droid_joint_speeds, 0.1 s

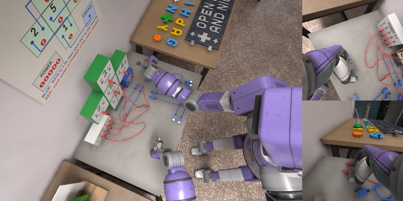R joints 55 15 41 64 -49 -66 99, 465 -642 45, 38 -33 -87, -60 -80 5, 12, tips 17 28 106, 18 66 108, 6 44 74, -10 40 66. L joints 94 22 -91 107 52 -67 158, 453 -112 133, -1 -81 -59, -49 -51 70, 12, tips 17 -28 107, 17 -66 108, 6 -44 74, -10 -40 66. Torso joints 441. Base. Camera 479 26 1094, -2 -36 -93, -100 8 -1

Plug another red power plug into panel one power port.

[-0.01, 0.00, 0.00, -0.02, 0.00, 0.02, 0.03, 0.87, 0.000, 0.000, 0.000, 0.000, 0.000, 0.000, 0.000, 0.000, 0.000, 0.000, 0.000, 0.000, 0.00, 0.00, 0.00, 0.00, 0.00, 0.00, 0.00, 0.87, 0.000, 0.000, 0.000, 0.000, 0.000, 0.000, 0.000, 0.000, 0.000, 0.000, 0.000, 0.000, 0.000, 0.000, 0.000, 0.00]
